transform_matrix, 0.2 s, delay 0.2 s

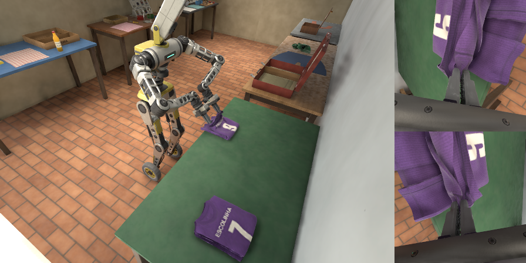R 465 -56 873, 70 1 -71, 71 0 70, 4. L 463 92 872, 70 1 -71, -71 0 -70, 4. Base. Camera 912 -1041 1752, -35 65 -67, 85 52 5
right matrix: -0.005 0.714 0.700 0.465 1.000 0.001 0.006 -0.056 0.003 0.700 -0.714 0.873; gripper: 0.004
left matrix: 0.003 -0.712 0.702 0.463 -1.000 0.001 0.005 0.092 -0.005 -0.702 -0.712 0.872; gripper: 0.004
base: 0.000 0.000 0.000

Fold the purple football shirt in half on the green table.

right matrix: -0.005 0.701 0.713 0.460 1.000 0.001 0.006 -0.056 0.003 0.713 -0.701 0.865; gripper: 0.000
left matrix: 0.003 -0.700 0.714 0.458 -1.000 0.001 0.005 0.092 -0.005 -0.714 -0.700 0.864; gripper: 0.000
